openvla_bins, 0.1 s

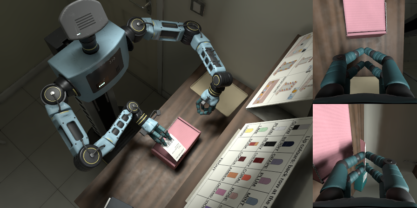R 46 172 1200, 75 66 5, 27 -25 -93, 0, tips 19 -5 130, 19 7 130, -19 6 130, -19 -5 130. L 231 31 1291, -27 63 73, -72 -63 28, 0, tips 19 5 131, 19 -8 130, -19 -7 130, -19 6 130. Base. Camera 2151, -1 -46 -89

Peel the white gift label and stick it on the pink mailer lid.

135 121 132 127 129 129 0 128 128 128 128 128 128 128 128 128 128 128 128 128 128 128 128 128 128 0 128 128 128 128 128 128 128 128 128 128 128 128 128 128 128
